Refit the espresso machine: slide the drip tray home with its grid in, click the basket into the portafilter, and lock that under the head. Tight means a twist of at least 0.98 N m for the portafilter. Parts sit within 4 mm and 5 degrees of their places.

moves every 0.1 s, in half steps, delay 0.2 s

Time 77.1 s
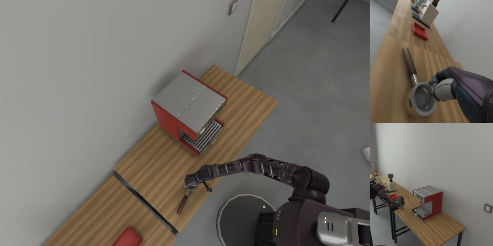C564 R487812297501600500401501483000t522565581i518568605m505541594r490538593l479544591e575763314

Rm501491486r501491487l503494495
R503500500t500504494m500495488r501495489l503496495
R521504507501500501500t500504495m500498491r500498492l502497495
R538512513t500504493m500501493r500500493
R531524508m500502494r500501494l503499496
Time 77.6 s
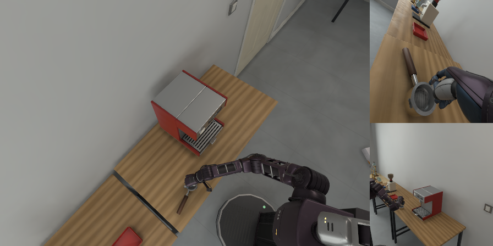C564 R487812297501600500401501483000t523566580i518569605m505525574r493522574l484528582e575763314

R513532501m500502495r500501494l502499495
R500532497m500503495r500502494
R497528497m500503495r500502495l502499495
R500522497m500503495r499503495l502499495
R504526499i500494501m500502497r499503495l501499495
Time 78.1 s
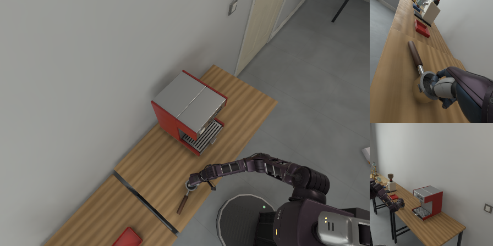C564 R492818299500600500402500483000t523566579i518570605m505527564r493523563l485526575e580764315

R503532500i500491501r499503495l501499495
R503536500i501491502l501500495
Ri501491502l501500495
R506534500503500492500i501491502r500501499l501500495
R507536501l501500495
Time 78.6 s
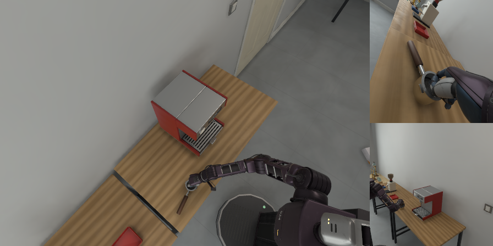C564 R492820299496600499402496483000t523565579i517568605m505530559r492527556l485524568e580764314

Ri500489501l501501495
Ri499487500l501501495
R507528501i499485499l500501495
R507508501i498482498l500501495
R504480499i498480497l500502496
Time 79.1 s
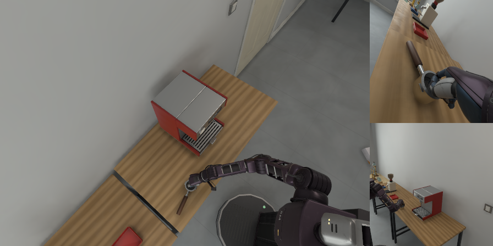C564 R491819299494600498402494483000t523565580i519569606m505530559r492529554l485525561e580764314

R499444490503506492500l500502496
R487426476501512496500l500502496
R472458452501524499500l500502496
R456492434501534499500l500502497
R449508426501538499500e448510425
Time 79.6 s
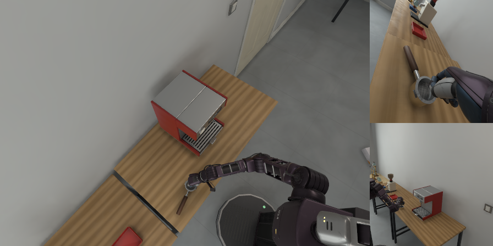C564 R491810297499600500401499487000t525564581i515559605m505530559r492529554l484527554e580764314

R449510426500538500500e445502428
R450510428500538500500e445498419
R453510428501536501500e445490417
R453510428501536501500e439478428
R456510431500534500500e436468439
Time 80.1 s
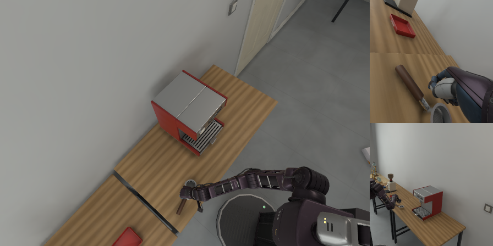C564 R478811279500600500402500521000t525564580i515558605m505530559r492529554l483529551e566767294

R465506448500526500500e445466456
R476504465501518501500e460470472
R489502483501512501500e476482487
R497500494e490492501
hold
